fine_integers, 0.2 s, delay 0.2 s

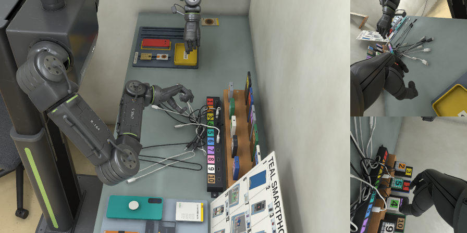R 439 30 134, 82 -27 -50, 44 87 25, 13, tips 14 21 91, 14 58 92, 5 37 63, -8 34 56, -18 33 50. L 409 362 121, 9 0 -100, 3 100 0, 14, tips 14 -21 91, 14 -58 91, 6 -37 63, -8 -34 55, -18 -33 50. Base. Camera 492 -991 1109, -7 70 -71, 99 11 0
43911,2970,13399,6276,19994,-202,1312,1436,2136,9058,1418,5762,9205,547,3653,6276,-815,3352,5569,-1793,3252,5023,40905,36207,12060,503,30545,-51,1401,1424,-2074,9055,1449,-5805,9148,551,-3666,6261,-828,-3353,5521,-1804,-3299,5027,0,0,0

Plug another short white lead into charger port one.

43803,8443,13292,8598,22457,1680,1338,1410,2187,9075,1420,5768,9201,547,3663,6241,-819,3344,5570,-1728,3234,4967,41126,36177,12049,454,30536,-26,1391,1424,-2081,9066,1449,-5818,9154,552,-3667,6271,-830,-3356,5504,-1787,-3301,5037,-11,-16,0
